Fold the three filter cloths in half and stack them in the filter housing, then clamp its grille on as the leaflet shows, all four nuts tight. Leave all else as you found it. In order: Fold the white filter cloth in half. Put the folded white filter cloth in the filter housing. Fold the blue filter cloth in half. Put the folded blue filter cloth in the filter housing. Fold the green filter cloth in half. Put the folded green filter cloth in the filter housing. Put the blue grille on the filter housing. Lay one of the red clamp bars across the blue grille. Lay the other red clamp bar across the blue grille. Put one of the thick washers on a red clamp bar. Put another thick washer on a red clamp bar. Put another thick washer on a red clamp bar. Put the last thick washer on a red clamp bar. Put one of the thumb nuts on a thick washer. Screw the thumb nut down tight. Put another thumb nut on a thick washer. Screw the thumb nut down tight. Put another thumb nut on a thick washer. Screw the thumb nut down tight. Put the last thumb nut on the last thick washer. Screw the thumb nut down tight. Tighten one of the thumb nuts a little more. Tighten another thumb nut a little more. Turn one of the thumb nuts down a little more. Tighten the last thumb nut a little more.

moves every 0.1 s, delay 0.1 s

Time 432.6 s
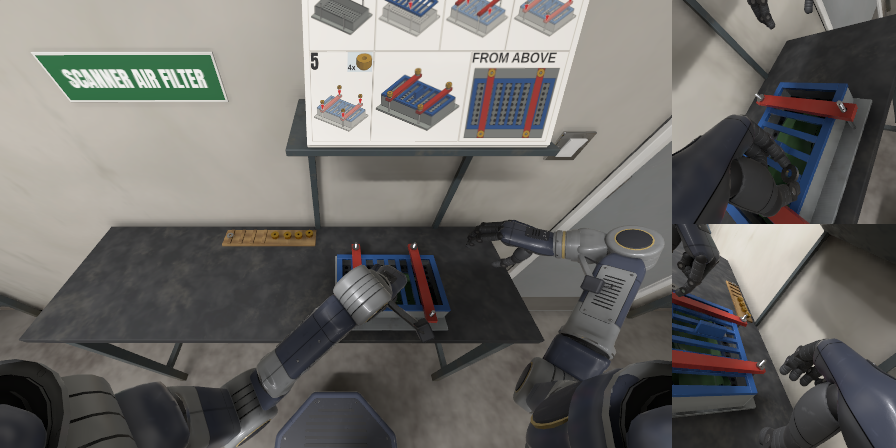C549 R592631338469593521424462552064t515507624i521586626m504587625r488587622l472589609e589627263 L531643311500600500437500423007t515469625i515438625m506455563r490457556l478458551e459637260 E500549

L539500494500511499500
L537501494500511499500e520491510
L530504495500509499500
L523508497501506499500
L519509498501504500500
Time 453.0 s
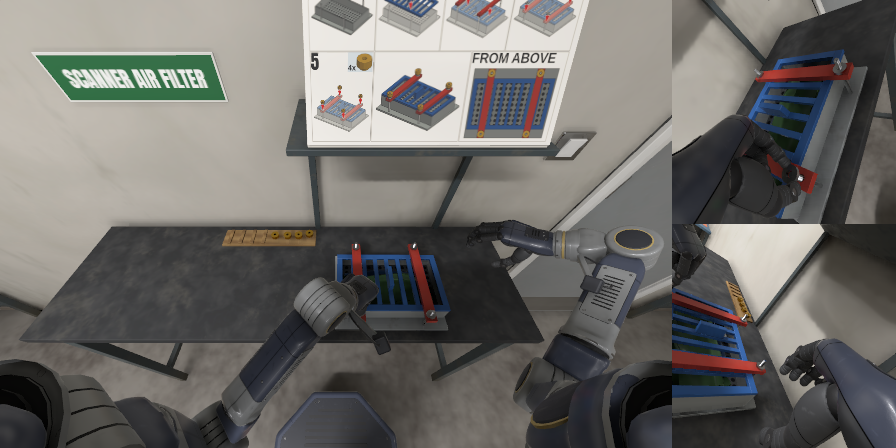C549 R592631338469593521424462552064t515507624i521586626m504587625r488587622l472589609e589627263 L514649308499600499436499423008t515470624i515438626m507456567r490459560l479460554e447640247 E500549

L499501499
L499502499
hold
L499501499
hold
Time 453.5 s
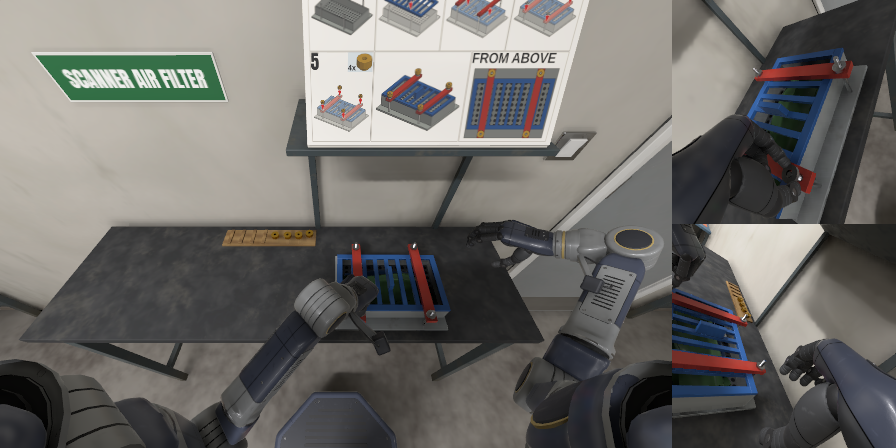C549 R592631338469593521424462552064t515507624i521586626m504587625r488587622l472589609e589627263 L514650308499600499436499423008t515470624i515438626m507456567r490459560l479460554e447640246 E500549

hold
hold
L499500498
L498501498
L499503499
L499503500
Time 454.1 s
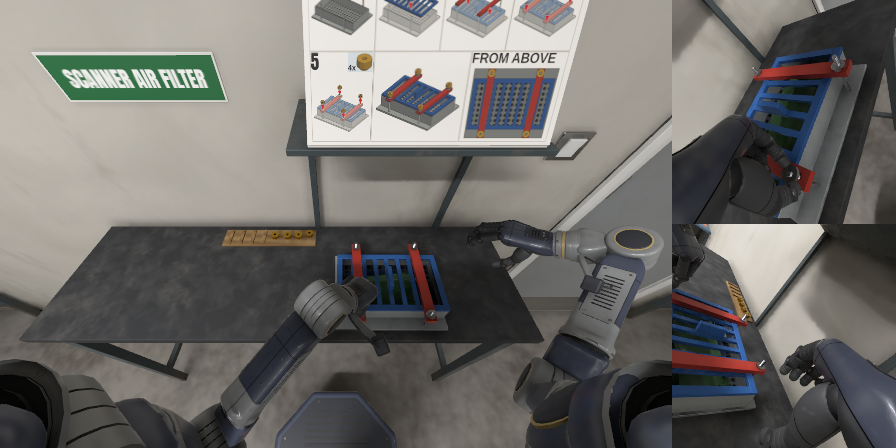C549 R592631338469593521424462552064t515507624i521586626m504587625r488587622l472589609e589627263 L513651308499600499436499423008t515470624i515438626m507456567r490459560l479460554e446640246 E500549

L499503499
L499503499
L499503499
L499502499
L499502499t499496499i501505498
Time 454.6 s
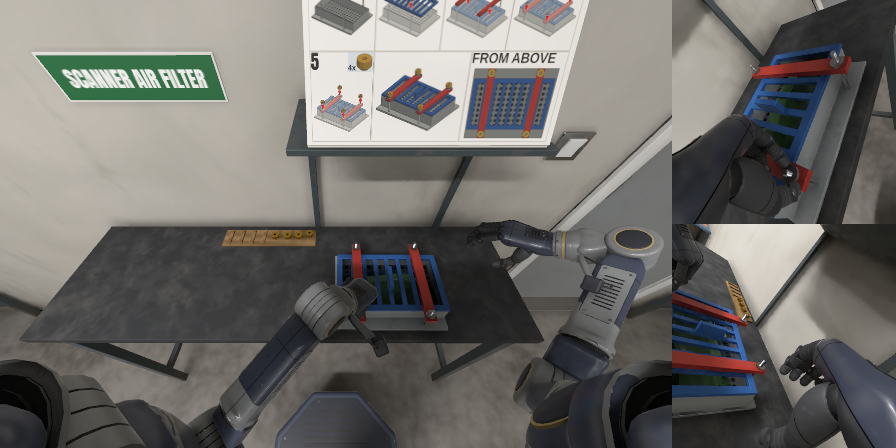C549 R592631338469593521424462552064t515507624i521586626m504587625r488587622l472589609e589627263 L514653308499600499436499423008t515470624i515438626m507456567r490459560l479460554e446640245 E500549

hold
hold
hold
Lt501497499i501503499
Lt500499500i500501500
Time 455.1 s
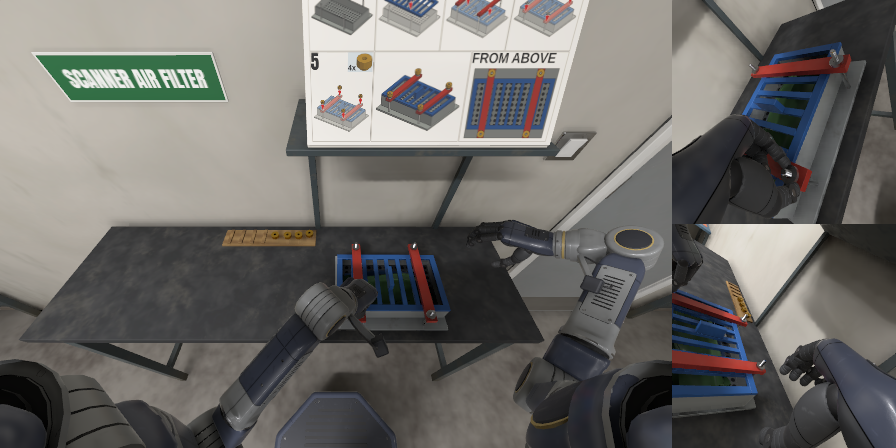C549 R592631338469593521424462552064t515507624i521586626m504587625r488587622l472589609e589627263 L514653308499600499436499423008t514470624i516438625m507456567r490459560l479460554e445640244 E500549

Lt500501500i500499500
Lt500502500i499498500
Lt500503500i500497500
Lt500504500i500496500
Lt501508500i500491500m500500502r500500502l500500502
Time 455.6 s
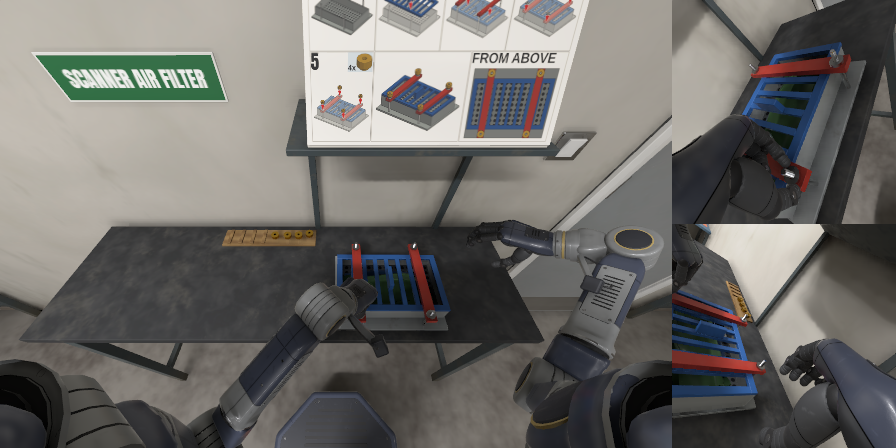C549 R592631338469593521424462552064t515507624i521586626m504587625r488587622l472589609e589627263 L514653308499600499436499423012t514473624i516435625m507456567r490459560l479460554e445640244 E500549

Lt501507500i500491500m500499503r500502503l500500503
Lm499500505r500502503
Lm499500505r500501503l500500502
Li499499500l500500502
hold
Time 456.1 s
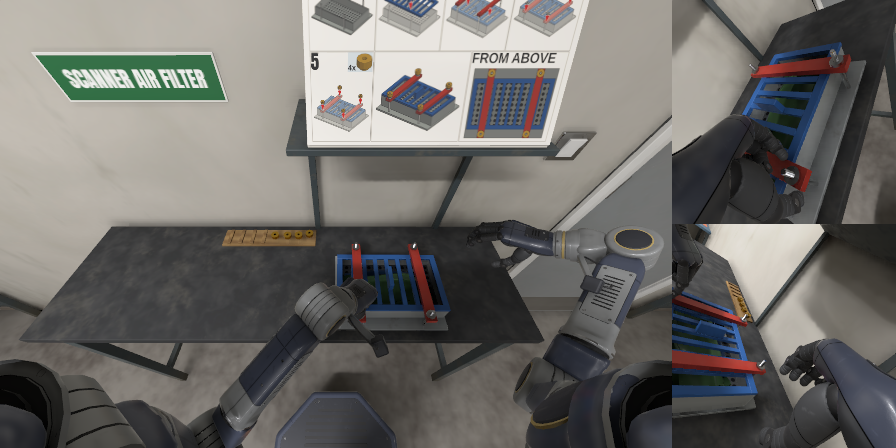C549 R592631338469593521424462552064t515507624i521586626m504587625r488587622l472589609e589627263 L514653308499600499436499423025t515481624i515425625m506456574r490460565l478460558e445640245 E500549

Lr500499501
Ll501501501
L499498499r500500501
L499491499
L499484499
L499480499
L497481501500499500500
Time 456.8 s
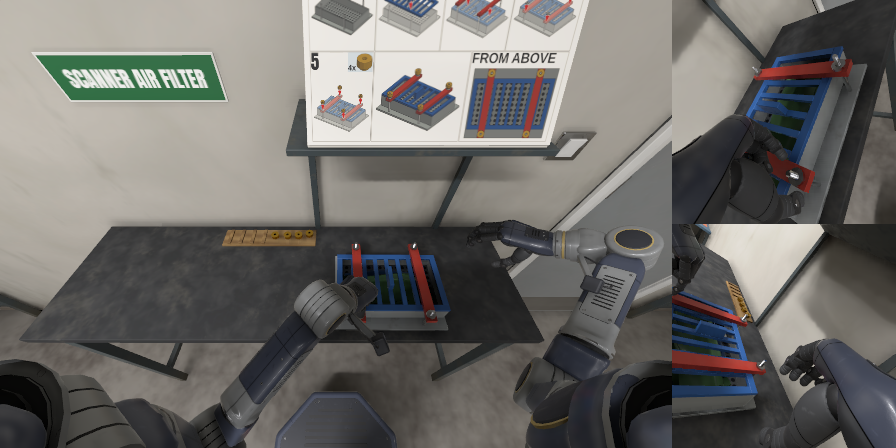C549 R592631338469593521424462552064t515507624i521586626m504587625r488587622l472589609e589627263 L514649308500600500436499423025t515481624i515425625m506456574r490460566l479461559e447640246 E500549

L488488510500496500500
L478496521500493500500
L474499526500492500500
L473500526500492500500
L473500526501492500500
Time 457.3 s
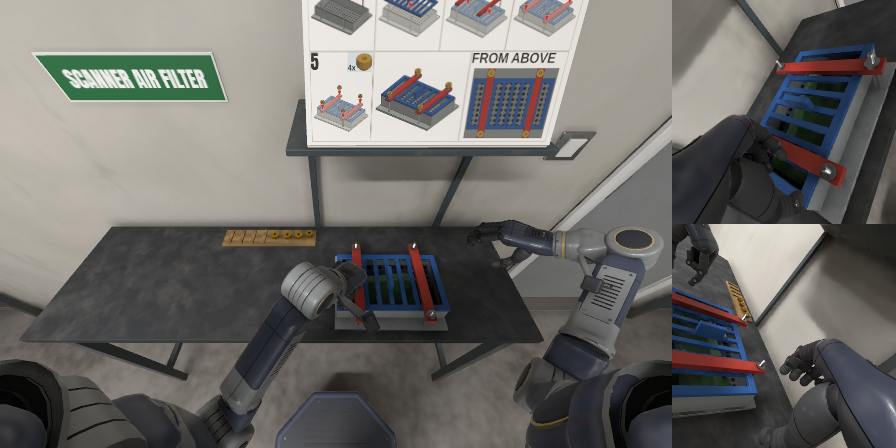C549 R592631338469593521424462552064t515507624i521586626m504587625r488587622l472589609e589627263 L506644316500600499443499418025t515481624i515425625m506456574r490460566l479461559e449639250 E500549

L473500526501492500500
L474499526501492500500
L474500526500492500500
L472503528500492500500
L471505529501492500500
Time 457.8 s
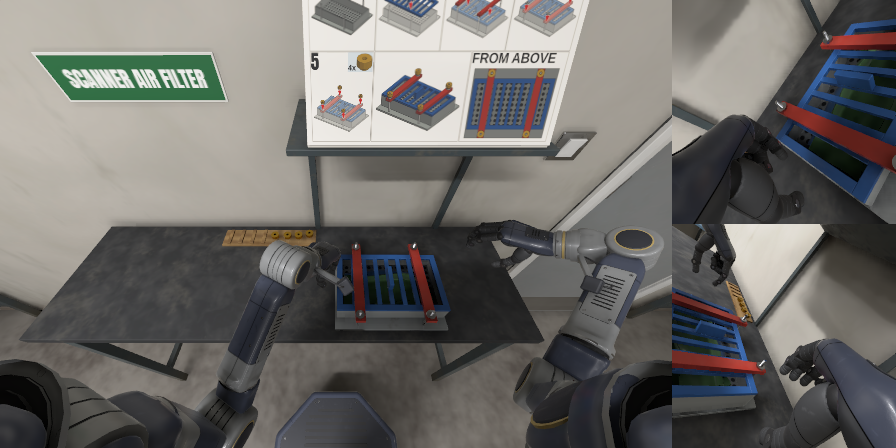C549 R592631338469593521424462552064t515507624i521586626m504587625r488587622l472589609e589627263 L490645332500600499458499409025t515481624i515425625m506456574r490460566l479461559e450639254 E500549

L471506529501492500500
L471507529500492500500
L471507530500493500500e505497514
L471507530501493500500
L471507529501492500500
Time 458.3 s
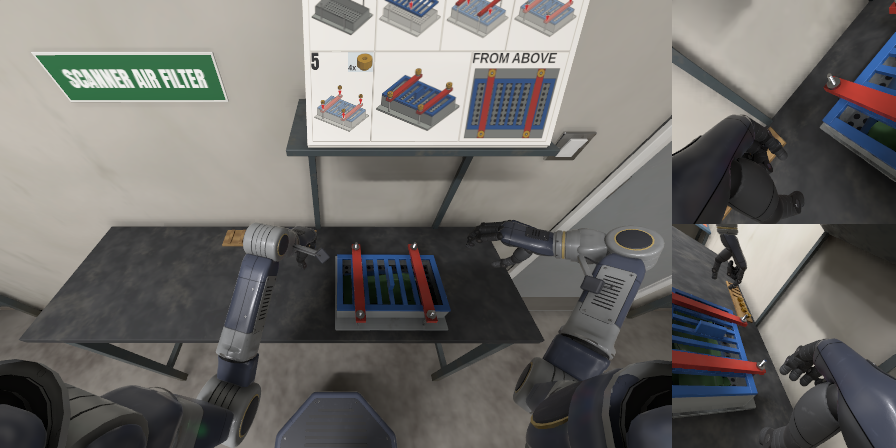C549 R592631338469593521424462552064t515507624i521586626m504587625r488587622l472589609e589627263 L475649349500600499471499404025t515481624i515425625m506456574r490460566l479461559e451637261 E500549

L470506529501491500500
L471506530501492500500
L471507530500492500500
L471507529500492500500
L471506529501492501500
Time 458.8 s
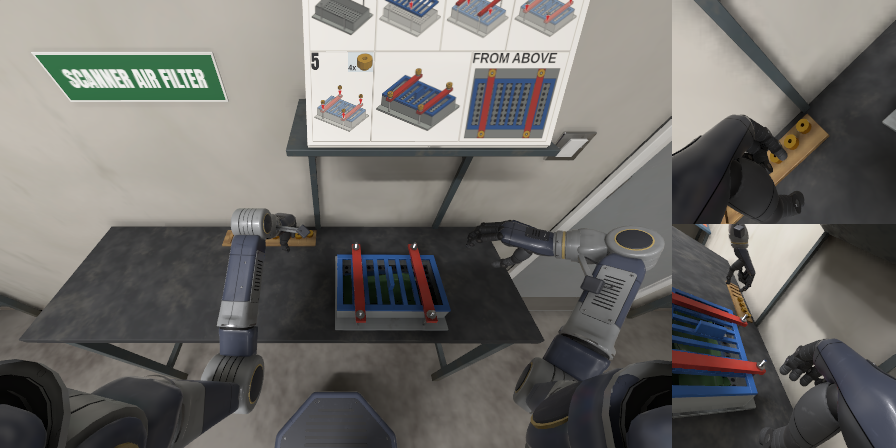C549 R592631338469593521424462552064t515507624i521586626m504587625r488587622l472589609e589627263 L459653365500600499486499401025t515481624i515425625m506456574r490460566l479461559e451634271 E500549

L470506529501492501500
L472507528501493500500
L481510520501495500500
L489512511501497500500
L493513506500498500500
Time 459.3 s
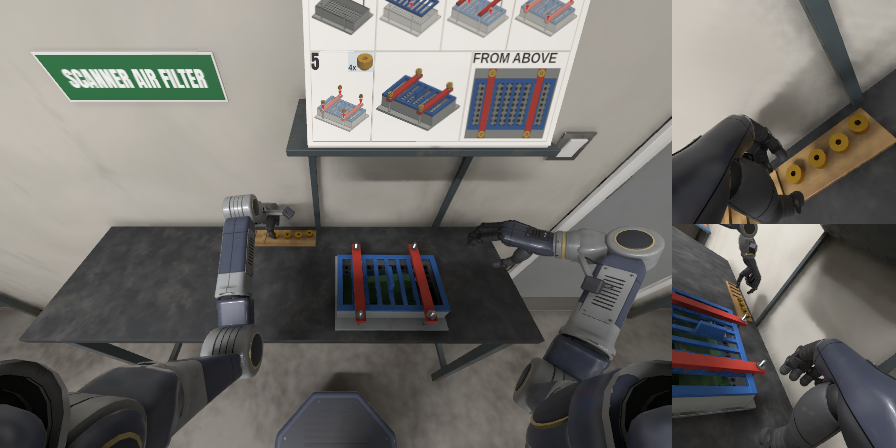C549 R592631338469593521424462552064t515507624i521586626m504587625r488587622l472589609e589627262 L446658379500600500498500400025t515481624i515425625m506456574r490460566l479461559e450630280 E500549

L493513506500498500500
L493514507501498500500
L494513506
L496508503
hold
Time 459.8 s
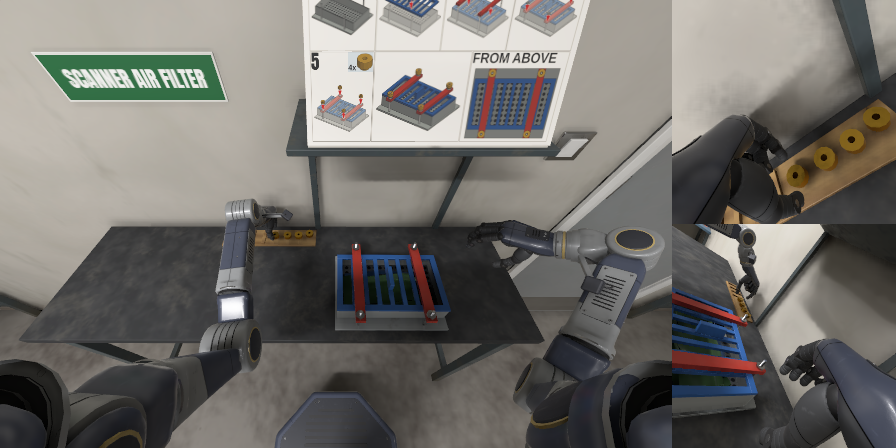C549 R592631338469593521424462552064t515507624i521586626m504587625r488587622l472589609e589627263 L443664383500600500500500400025t515481624i515425625m506456574r490460566l479461559e449629281 E500549

hold
hold
L500500499500499500500
L500502499500496500500
L500503499500494500500
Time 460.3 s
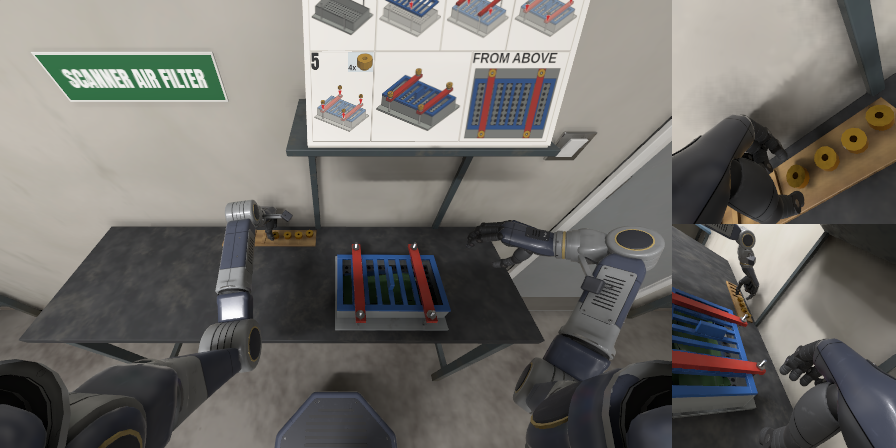C549 R592631338469593521424462552064t515507624i521586626m504587625r488587622l472589609e589627263 L443665383500600500501500400025t515481624i515425625m506456574r490460566l479461559e449629281 E500549

L500504499500493500500
L499504499500493500500
L499504499500493500500
L500503499500493500500
L500503499500492500500
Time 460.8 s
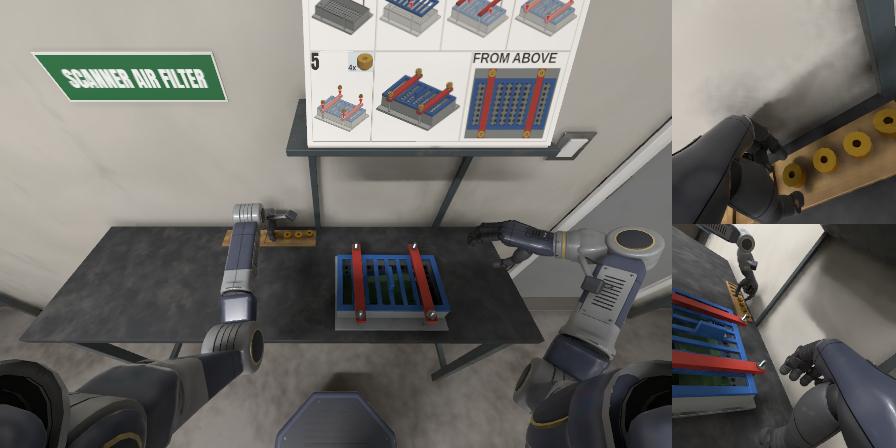C549 R592631338469593521424462552064t515507624i521586626m504587625r488587622l472589609e589627263 L443668383500600500514500401025t515481624i515425625m506456574r490460566l479461559e450630280 E500549

L499504499500492500500
L499504499500493500500
L500503499500493500500
L500502499
hold
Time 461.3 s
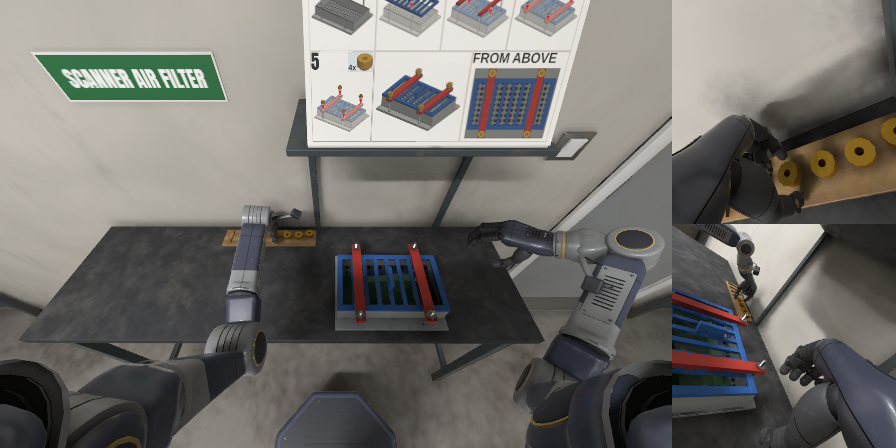C549 R592631338469593521424462552064t515507624i521586626m504587625r488587622l472589609e589627263 L443670383500600500528500404025t515481624i515425625m506456574r490460566l479461559e452630280 E500549

hold
hold
L498499499t500495500i500504500
hold
L498499499t500495500i500505500
Lt500496500i500505500
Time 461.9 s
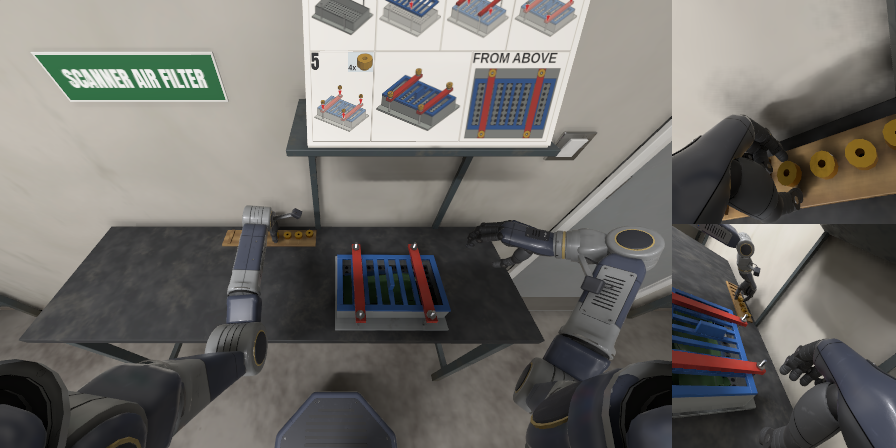C549 R592631338469593521424462552064t515507624i521586626m504587625r488587622l472589609e589627263 L443670383500600500528500404018t515476624i515429625m506456574r490460566l479461559e452630280 E500549

Lt500496500
Lt500496500i500505500
Lt500496500i500505500
Lt500495500i500505500
Lt500497499i500503499
Lt501492498i501507498m500500498r500499498l500500498
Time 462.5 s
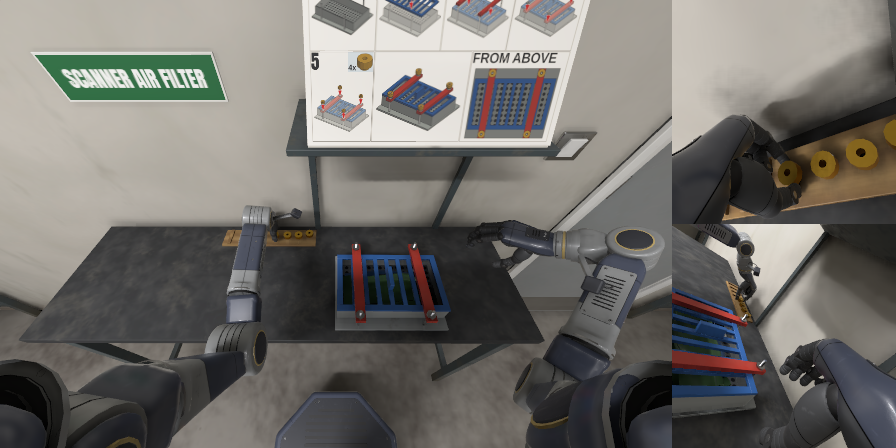C549 R592631338469593521424462552064t515507624i521586626m504587625r488587622l472589609e589627263 L443670383500600500528500404012t515472625i515434626m506456574r490460566l479461559e452630280 E500549

Lt501488496i502512496m500500497r500500497
Lt501488496m500500497r500500497l501500497
Lt501487496i502513496m500500497r500500497
L499497499i501512497m500500497r500500497l501499498
L499494499t501487497m500500497r500500497l500500498
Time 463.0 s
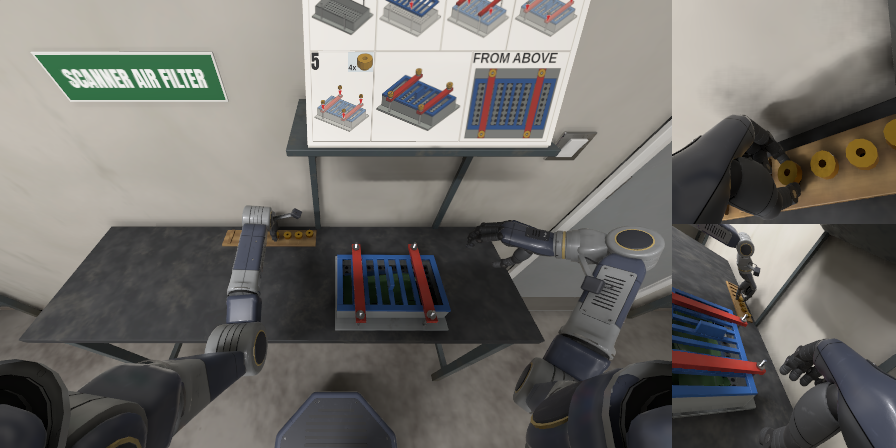C549 R592631338469593521424462552064t515507624i521586626m504587625r488587622l472589609e589627262 L443670383500600500528500404010t515471624i516435625m506456570r490460563l479461556e452630280 E500549

L500490499m500500497r500500497l500500498
L500487499
L499486499m500500497r500499497l500499498
L500485497
L507482490500503500500i502513496m500500497l500499498
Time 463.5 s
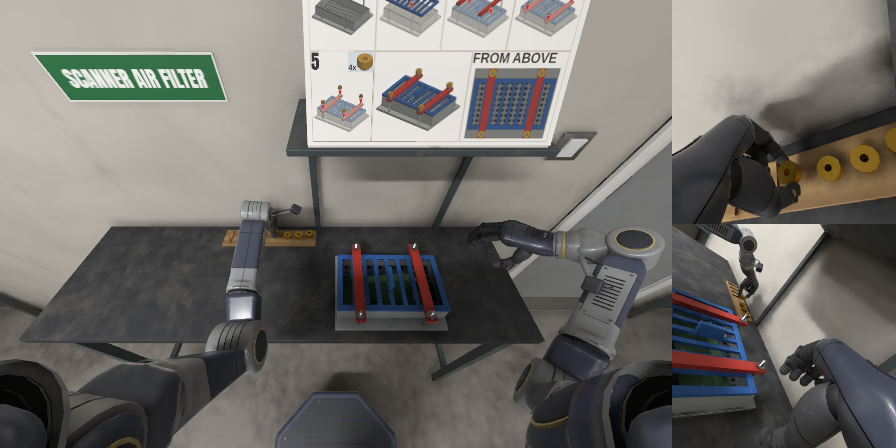C549 R592631338469593521424462552064t515507624i521586626m504587625r488587622l472589609e589627263 L443664383500600500528500404010t515470624i515434625m506456565r490460558l479460553e452629281 E500549

L515478483500506500500
L519477479500508500500m500499498r499499499l500499499
L520477478500508500500
L519477478500508500500
L520478478500508500500r500498499
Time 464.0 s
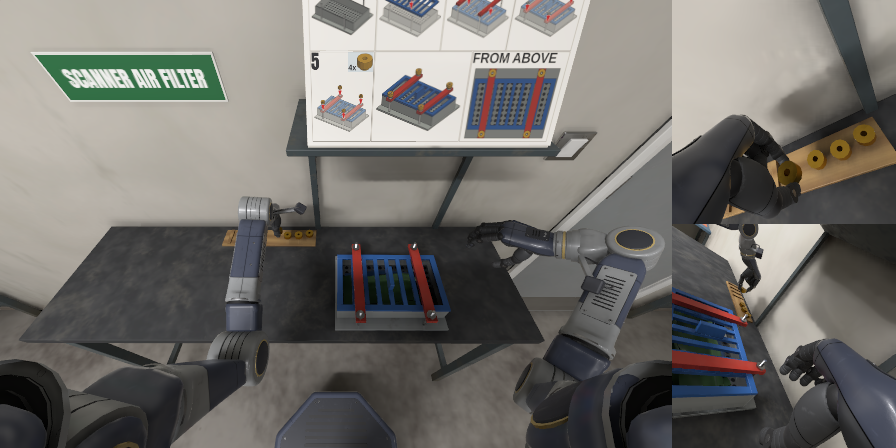C549 R592631338469593521424462552064t515507624i521586626m504587625r488587622l472589609e589627263 L451654375500600500518500402011t515471624i515435625m506455562r490459556l478459551e453632277 E500549

L523485477499509500500
L526492475499509500500
L527495474500510500500
L527495474500510499500
L527495474499510499500
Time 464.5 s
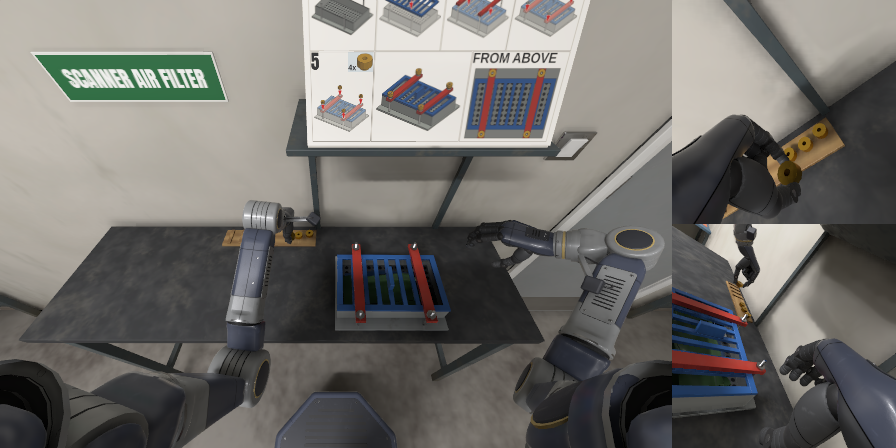C549 R592631338469593521424462552064t515507624i521586626m504587625r488587622l472589609e589627263 L464647363499600501501501400011t515471624i515435625m506455562r490457556l478458551e454635270 E500549

L528496474499510500500
L528496474500510500500
L527495474500509500500
L527495474500509500500
L527495474500510499500
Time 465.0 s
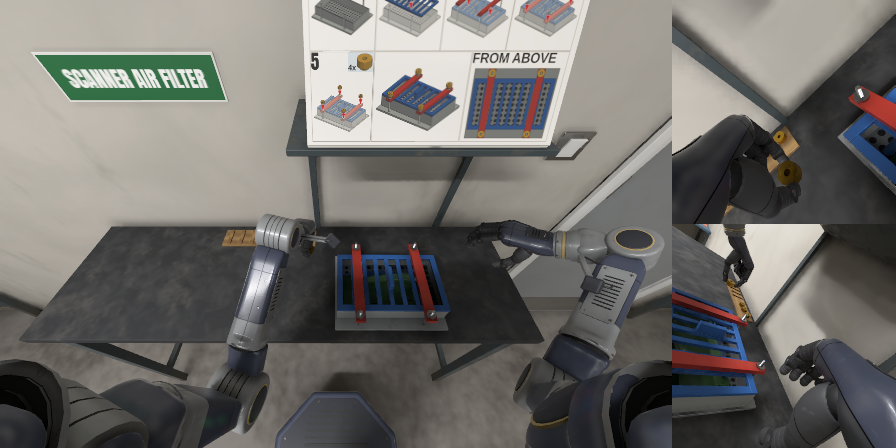C549 R592631338469593521424462552064t515507624i521586626m504587625r488587622l472589609e589627263 L481644348499600501482501402011t515471624i515435625m506455562r490457556l478458551e454637261 E500549

L527495474499510499500
L527495475499510500500
L527495475500510500500
L528495474500510499500
L528495473500510499500
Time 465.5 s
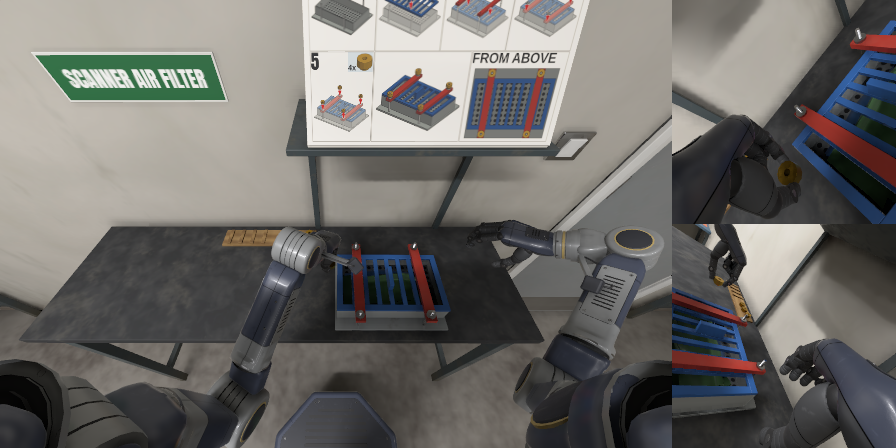C549 R592631338469593521424462552064t515507624i521586626m504587625r488587622l472589609e589627263 L495642336499600500465500406011t515471624i515435625m506455562r490457556l478458551e454638259 E500549

L527496475500509500500
L529498480500509500500
L532499485500509500500
L533499487499509500500
L533499488500509500500
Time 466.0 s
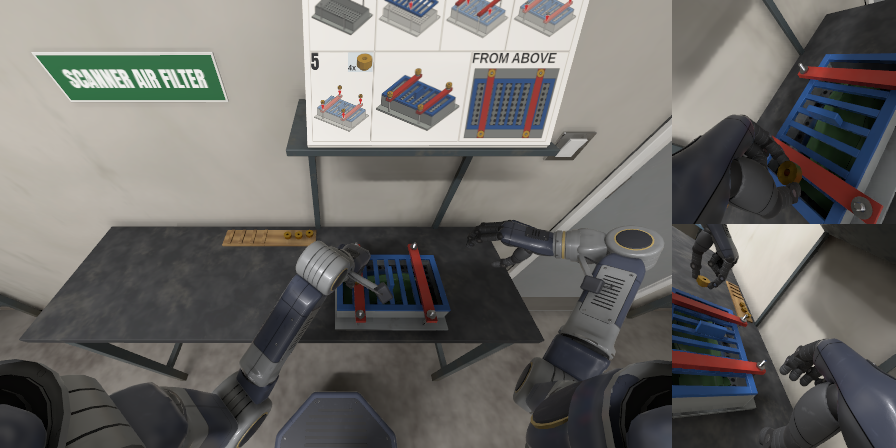C549 R592631338469593521424462552064t515507624i521586626m504587625r488587622l472589609e589627263 L512641325500600501449500414011t515471624i515435625m506455562r490457556l478458551e456638259 E500549

L533500487500509499500
L533500486500509499500
L533500487500509499500
L533500487500508500500
L533499487500508500500
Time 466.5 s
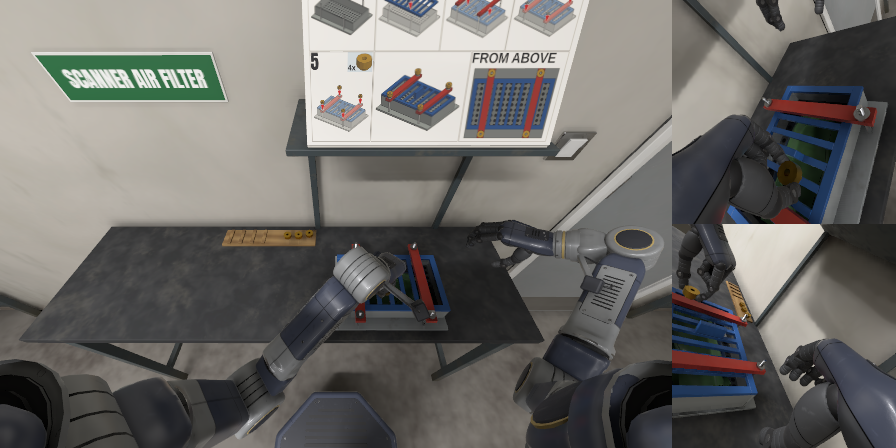C549 R592631338469593521424462552064t515507624i521586626m504587625r488587622l472589609e589627263 L531641318500600500435500424011t515471624i515435625m506455562r490457556l478458551e461635264 E500549

L533499487500509499500e517494505
L533500487500509499500
L532501487500509499500
L525504490500507500500
L519507492500505500500
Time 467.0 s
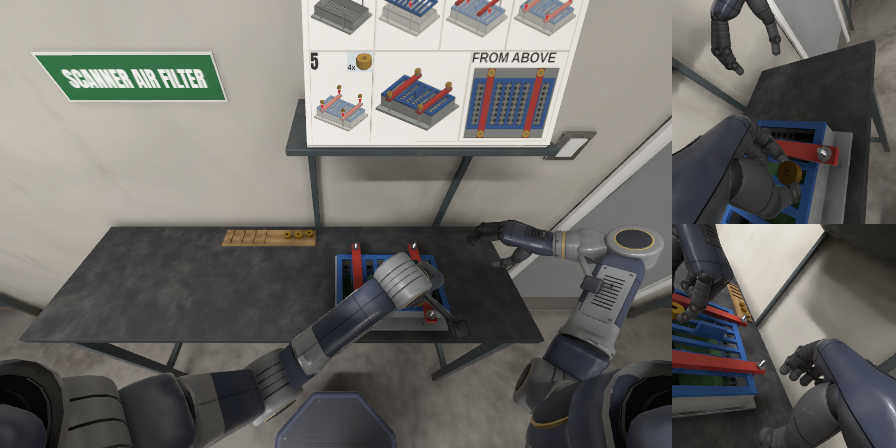C549 R592631338469593521424462552064t515507624i521586626m504587625r488587622l472589609e589627263 L551642311500600500423500437011t515471624i515435625m506455562r490457556l478458551e471631268 E500549

L516509492500504499500
L514508492501504499500
L508505495
hold
hold
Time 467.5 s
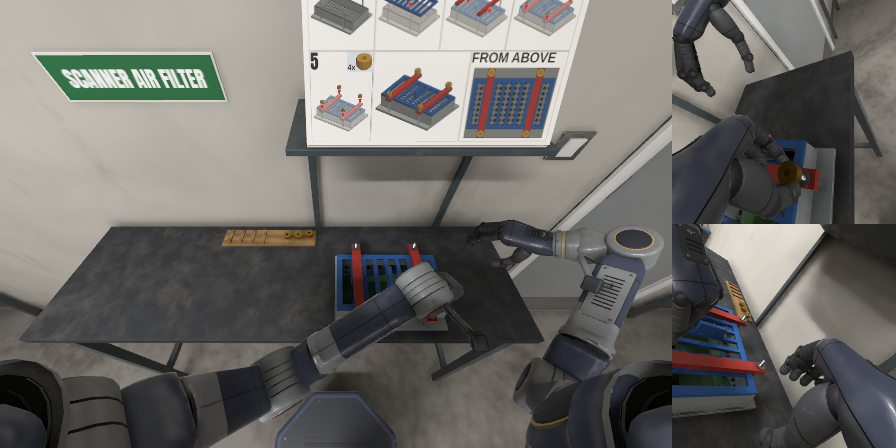C549 R592631338469593521424462552064t515507624i521586626m504587625r488587622l472589609e589627263 L558646308499600500419500442011t515471624i515435625m506455562r490457556l478458551e473630268 E500549

L499499499
hold
L499500499
L499501498
hold
L498501499
L498501499
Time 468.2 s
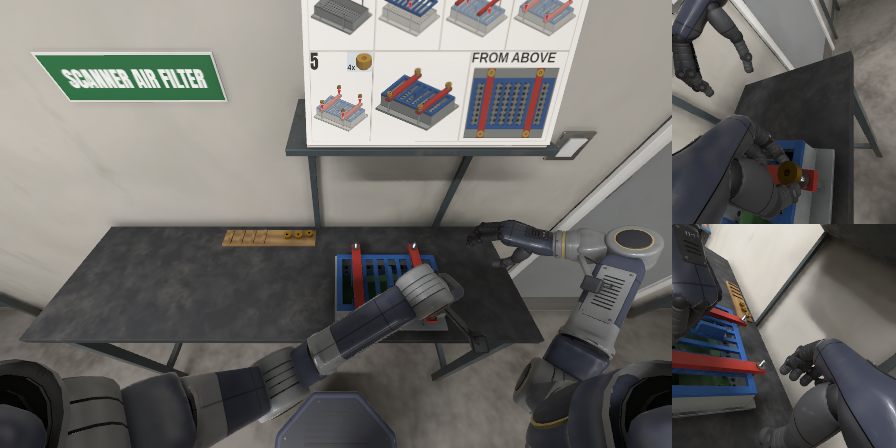C549 R592631338469593521424462552064t515507624i521586626m504587625r488587622l472589609e589627263 L558646308500600501419500442011t515471624i515435625m506455562r490457556l478458551e472631267 E500549

hold
L499500499
hold
L499501499
hold
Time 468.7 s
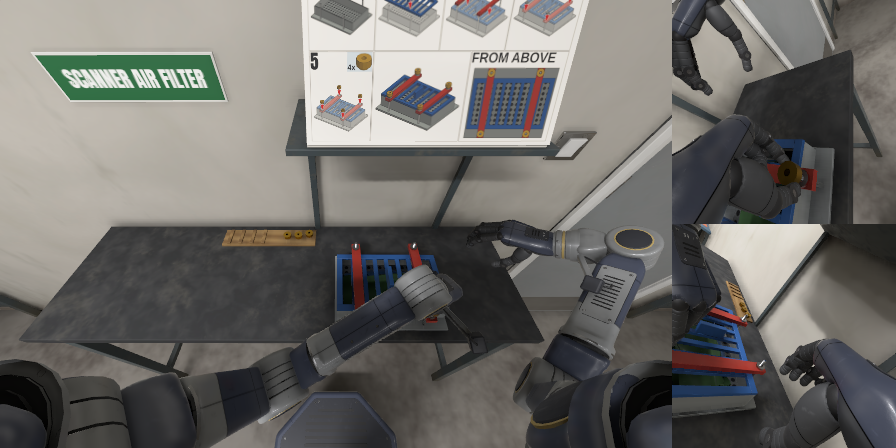C549 R592631338469593521424462552064t515507624i521586626m504587625r488587622l472589609e589627263 L558647308500600500419500442011t515471624i515435625m506455562r490457556l478458551e472631267 E500549

L499500499
L499500499
hold
L499500499
L499500499
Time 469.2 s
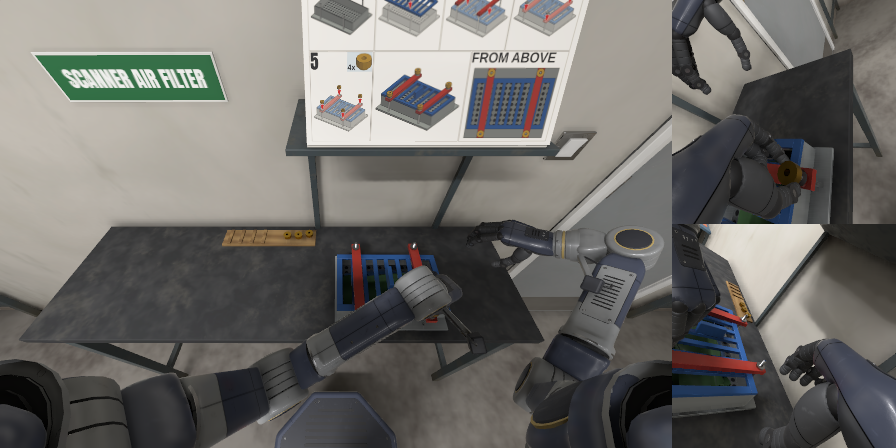C549 R592631338469593521424462552064t515507624i521586626m504587625r488587622l472589609e589627263 L558648308500600500419500442011t515471624i515435625m506455562r490457556l478458551e472631267 E500549

L499501499
hold
L499500499
L499500499
hold
L499500499
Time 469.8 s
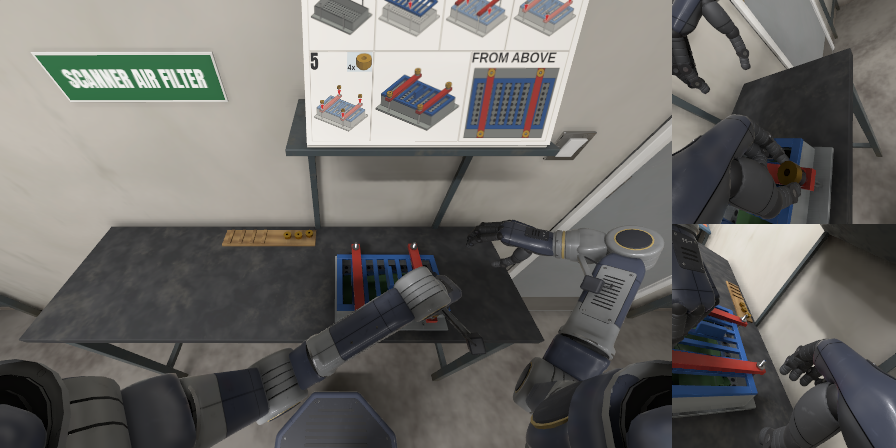C549 R592631338469593521424462552064t515507624i521586626m504587625r488587622l472589609e589627263 L558648308500600500419500442011t515471624i515435625m506455562r490457556l478458551e472631267 E500549

L499501499
hold
hold
L499500498
hold
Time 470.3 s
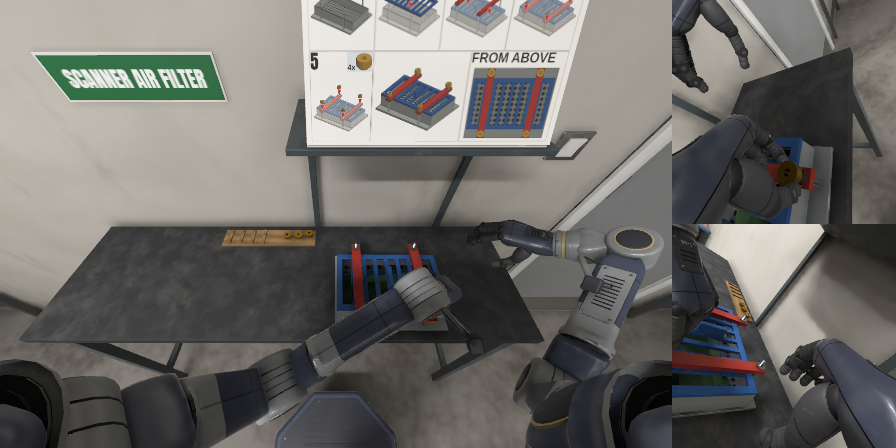C549 R592631338469593521424462552064t515507624i521586626m504587625r488587622l472589609e589627263 L558649308500600501419500442011t515471624i515435625m506455562r490457556l478458551e471631267 E500549

L499501499
hold
hold
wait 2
L499500499
hold
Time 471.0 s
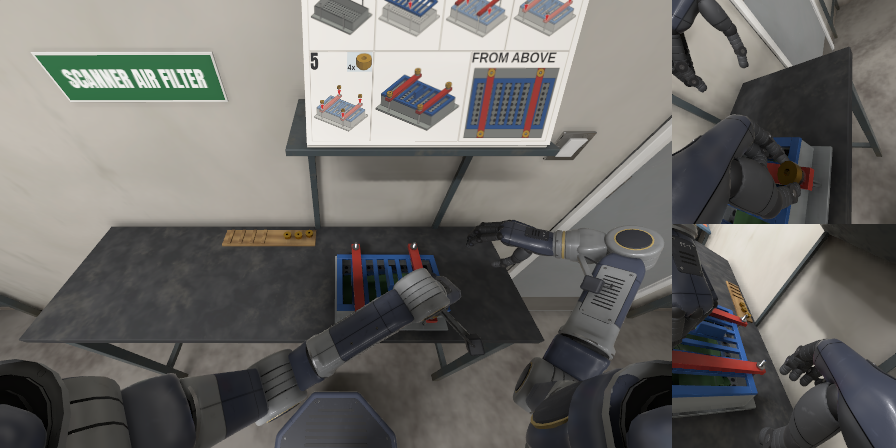C549 R592631338469593521424462552064t515507624i521586626m504587625r488587622l472589609e589627263 L558650308500600501419500442011t515471624i515435625m506455562r490457556l478458551e471631267 E500549

L499501499
hold
hold
L499500499
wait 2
L499501499
hold
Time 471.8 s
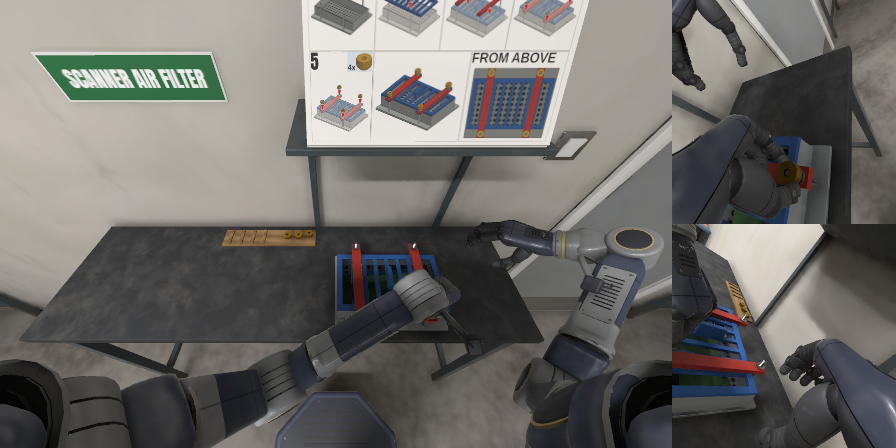C549 R592631338469593521424462552064t515507624i521586626m504587625r488587622l472589609e589627263 L558650308500600501419500441011t515471624i515435625m506455562r490457556l478458551e471632267 E500549

L499501499
L499502499
hold
L499503499
hold
L499499499
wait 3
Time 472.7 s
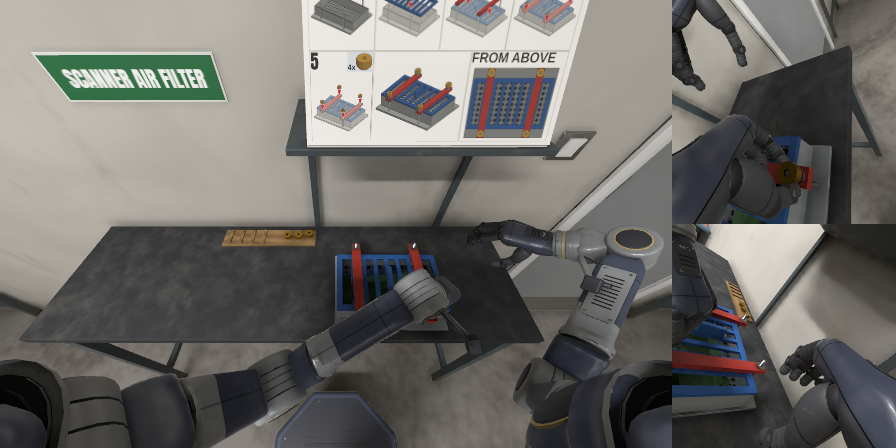C549 R592631338469593521424462552064t515507624i521586626m504587625r488587622l472589609e589627263 L558650308500600500419500441011t515471624i515435625m506455562r490457556l478458551e471632267 E500549

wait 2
Lt501491498i502509498
Lt500500499i500500499m500500502r500500501l500500501
L499500498t500505500i500495500r500501502l500501502
Lm500500503r500501503
Ll501501502
Lm500500502r500500502l501500502
Lm500500502
Lt500498500i500503500r500500501
Lt500493499i500507499r500500501l500500501
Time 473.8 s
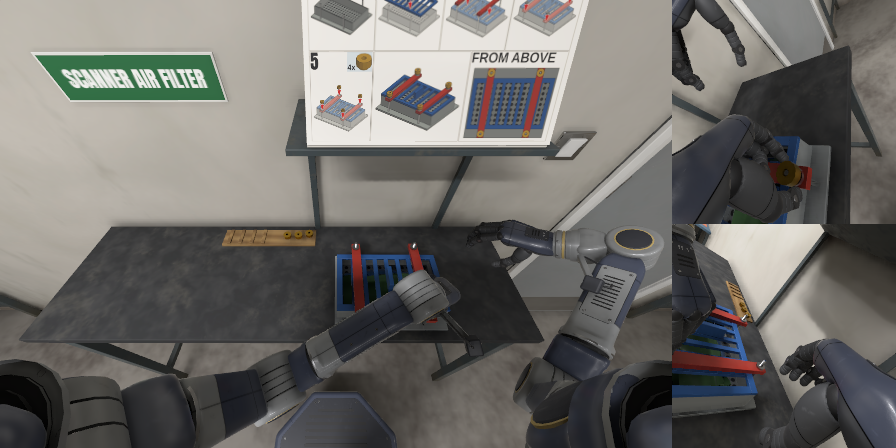C549 R592631338469593521424462552064t515507624i521586626m504587625r488587622l472589609e589627263 L558651308500600500419500442018t515476624i515430625m506455567r490458560l479459555e471632266 E500549

Lt501488498i501512498m500500501
Lt501487498i501512498
Lt498489498i502512498m500500501
Li503511497m500500501r500500501
L499500499500501500500t496489498i504512497
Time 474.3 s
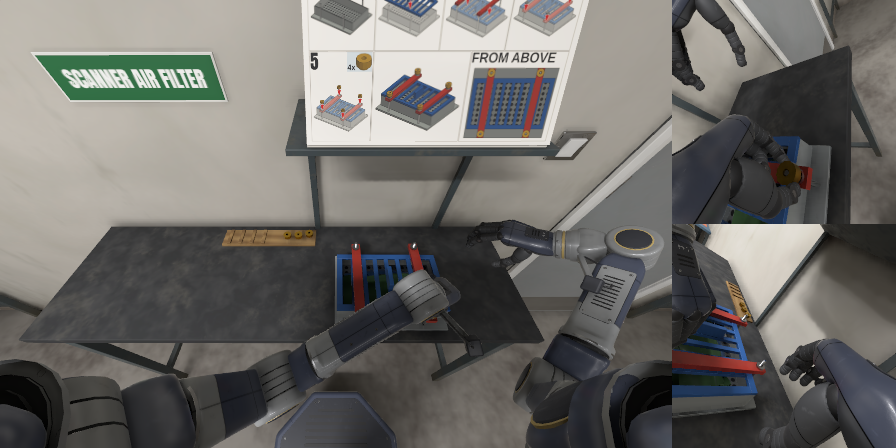C549 R592631338469593521424462552064t515507624i521586626m504587625r488587622l472589609e589627263 L558650308500600501419500441011t515471624i515434625m506455568r490458561l478459555e471632266 E500549

Lt496488498i504512497l501500501
Lt496487498i504513497m500500501
Lt497486498i504513497
Lt499486498i503514497
Lt500486498
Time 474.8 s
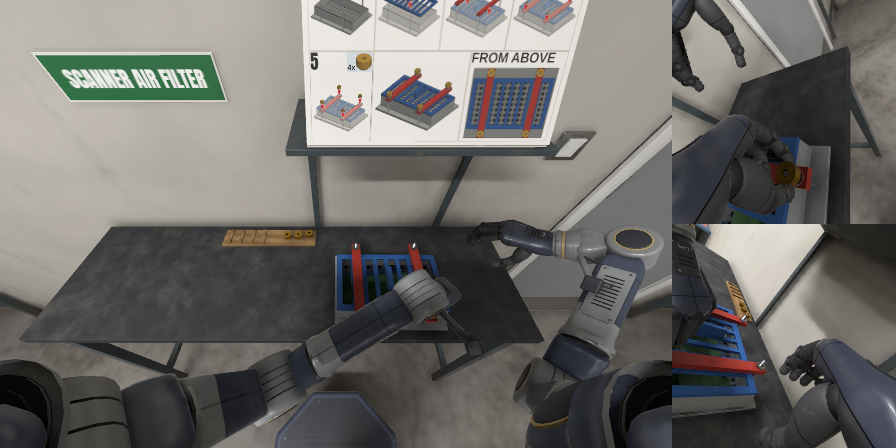C549 R592631338469593521424462552064t515507624i521586626m504587625r488587622l472589609e589627263 L558650308500600500418500442007t506468625i523437626m506455569r490458562l479460556e471632267 E500549

Li499513496
Lt496499500i503501499
L499500500t495502499i504499499
Lt497503500i502497500
Lt503507500i497494500
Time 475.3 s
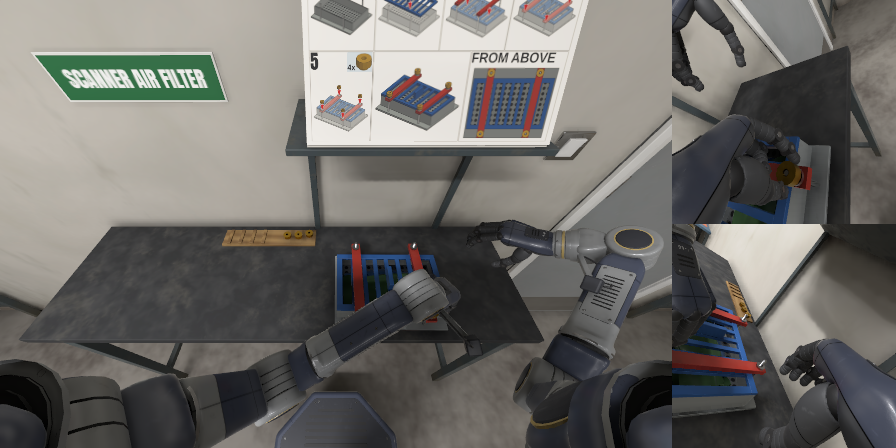C549 R592631338469593521424462552064t515507624i521586626m504587625r488587622l472589609e589627263 L558651308500600500418500442003t498466624i531439625m506455569r490458562l479459556e471632267 E500549

Lt511508500i491492500
Lt515507500i487494500
Lt512503500i489498500
Lt507497499i494504499
Lt503491498i498510498
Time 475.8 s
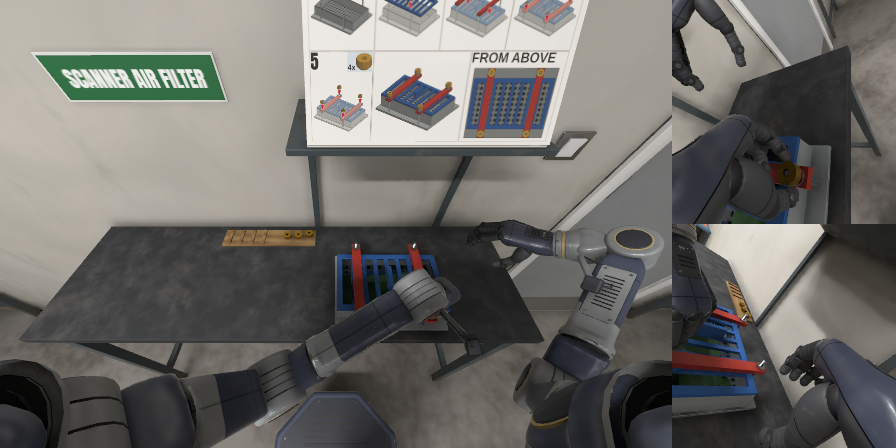C549 R592631338469593521424462552064t515507624i521586626m504587625r488587622l472589609e589627263 L558651308500600500418500442016t512474625i518431625m506455569r490458562l479459556e471632267 E500549

Lt501488498i500512498
Lt499489498i502511498
Lt498489498
Lt497489497i503511497
Lt497488497i504512497
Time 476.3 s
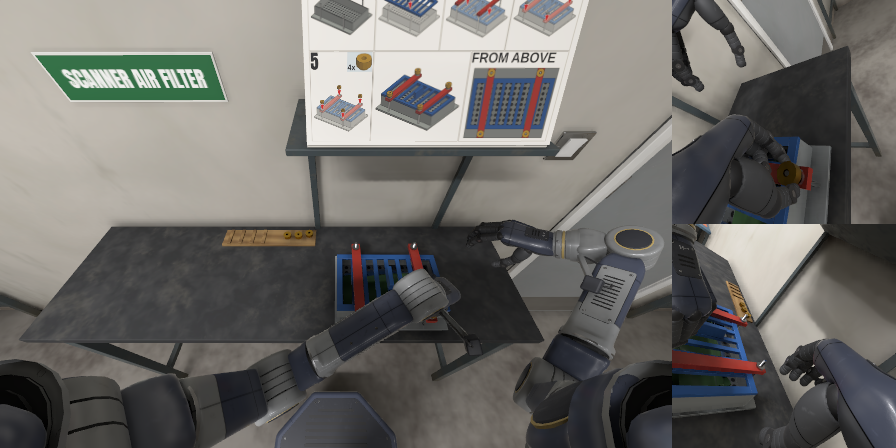C549 R592631338469593521424462552064t515507624i521586626m504587625r488587622l472589609e589627263 L558651308500600500418500442011t513471625i516435625m506455569r490458562l479459556e471632267 E500549

Lt496487498i504512497
Lt496486498i504513497
Lt497486498i503513497
Lt499485498i502513497
Li500513496
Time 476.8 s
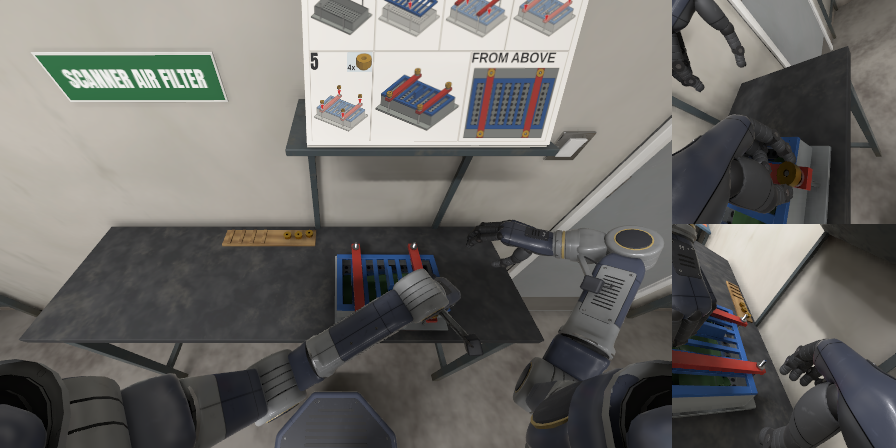C549 R592631338469593521424462552064t515507624i521586626m504587625r488587622l472589609e589627263 L558650308500600500418500442006t504468625i525438626m506455569r490458562l479459556e471632267 E500549

Lt497498499i503503499
Lt495501499i504500499
Lt496502500i504499500
Lt500505500i499496500
Lt508507500i493493500
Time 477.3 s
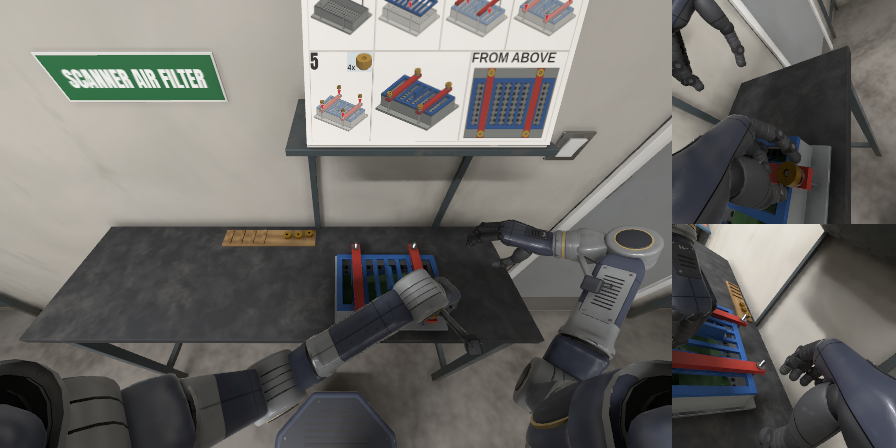C549 R592631338469593521424462552064t515507624i521586626m504587625r488587622l472589609e589627263 L558651308500600500418500442006t498468624i531438625m506455569r490458562l479459556e471632267 E500549

Lt514508500i487492500
Lt514506500i487495500
Lt509500500i492501500
Lt504492499i497508499
Lt502487498i500512498
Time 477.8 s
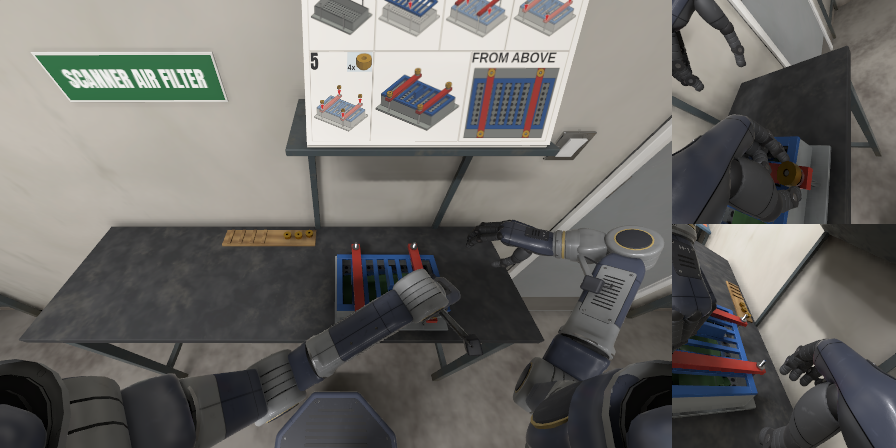C549 R592631338469593521424462552064t515507624i521586626m504587625r488587622l472589609e589627263 L558651308500600500418500442015t514474624i516432625m506455569r490458562l479459556e471632267 E500549

Lt498488497i501512497
Li502511497
Li503511497
Lt497489498i504511497
Lt496488498i504512497
Lt496487498i504513497
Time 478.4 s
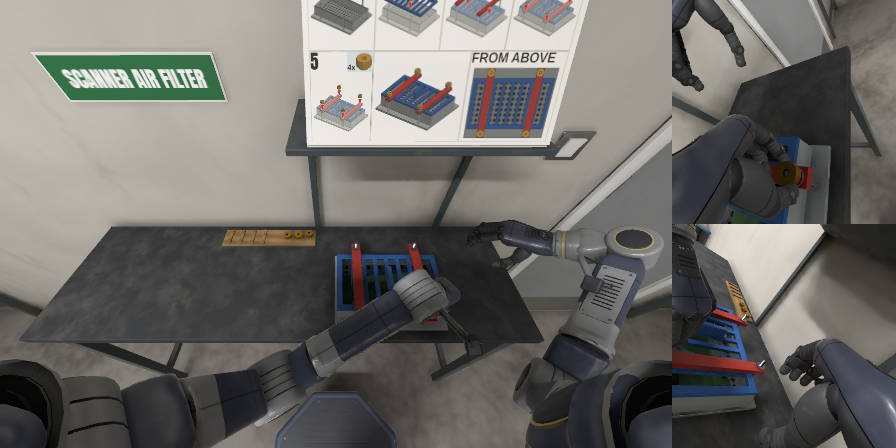C549 R592631338469593521424462552064t515507624i521586626m504587625r488587622l472589609e589627263 L558651308500600500418500442011t512471624i518435625m506455569r490458562l479459556e471632267 E500549

Lt497486498i504513497
Lt498485498i503514497
hold
Lt497497500i503503500
Lt496500500i503501500
